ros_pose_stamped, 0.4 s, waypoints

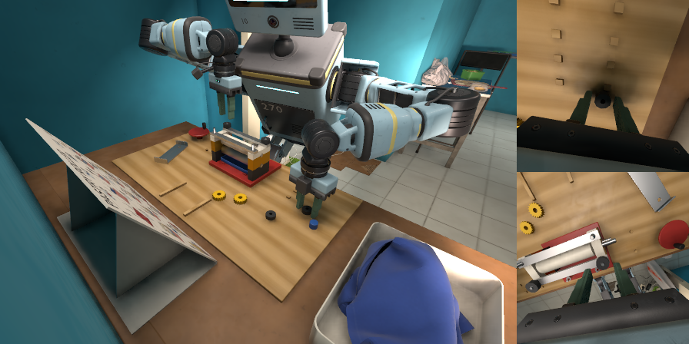R 382 -83 182, -1 0 -100, -30 -95 0, 39. L 507 269 26, 0 0 -100, 29 96 0, 39. Base. Camera 1002 401 470, -72 -42 -55, -51 86 2
right_pose: {position: {x: 0.3821, y: -0.0834, z: 0.1821}, orientation: {x: 0.988, y: -0.151, z: -0.003, w: 0.001}}
right_gripper: {position: 0.0390}
left_pose: {position: {x: 0.5066, y: 0.2693, z: 0.0262}, orientation: {x: -0.147, y: -0.989, z: 0.002, w: 0.001}}
left_gripper: {position: 0.0389}
base: {forward: 0.0000, left: 0.0000, turn_left: 0.000}

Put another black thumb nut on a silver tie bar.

right_pose: {position: {x: 0.3822, y: -0.0834, z: 0.1823}, orientation: {x: 0.989, y: -0.151, z: -0.003, w: 0.001}}
left_pose: {position: {x: 0.5066, y: 0.2695, z: 0.0250}, orientation: {x: -0.147, y: -0.989, z: 0.002, w: 0.001}}
left_gripper: {position: 0.0109}
base: {forward: -0.0002, left: 0.0000, turn_left: 0.000}
